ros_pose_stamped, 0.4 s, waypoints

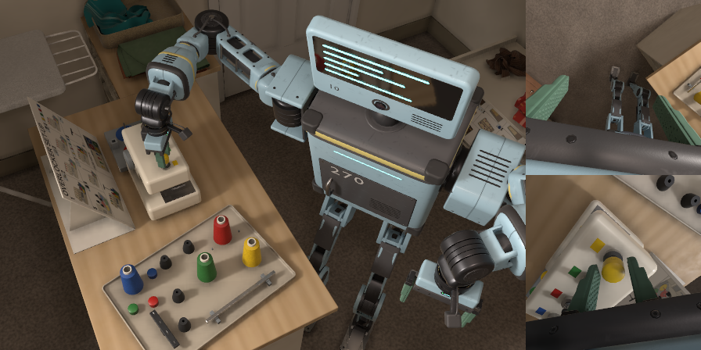R 241 -544 241, 1 0 -100, 93 36 1, 36. L 388 254 406, 1 -1 -100, 7 -100 1, 110. Base. Camera 961 176 1430, -54 -30 -79, -50 87 1
right_pose: {position: {x: 0.2415, y: -0.5442, z: 0.2407}, orientation: {x: 0.564, y: 0.826, z: 0.003, w: 0.003}}
right_gripper: {position: 0.0362}
left_pose: {position: {x: 0.3882, y: 0.2542, z: 0.4065}, orientation: {x: 0.999, y: 0.034, z: 0.003, w: 0.006}}
left_gripper: {position: 0.1100}
base: {forward: 0.0000, left: 0.0000, turn_left: 0.000}

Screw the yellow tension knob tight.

right_pose: {position: {x: 0.2414, y: -0.5444, z: 0.2407}, orientation: {x: 0.158, y: 0.987, z: 0.000, w: 0.003}}
left_pose: {position: {x: 0.3882, y: 0.2544, z: 0.4063}, orientation: {x: 0.999, y: 0.034, z: 0.003, w: 0.006}}
